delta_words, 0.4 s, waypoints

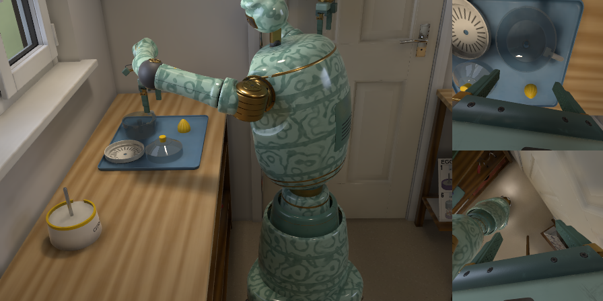R 385 547 1954, 0 100 0, 47 0 88, 110. L -315 719 1668, 1 100 0, 25 0 97, 110. Base. Camera 1651, -2 49 87, 100 5 0

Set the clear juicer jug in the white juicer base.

R right 0 L left 49 down 21 away 2 ccw 2 tipleft 1 close 40 B500500500
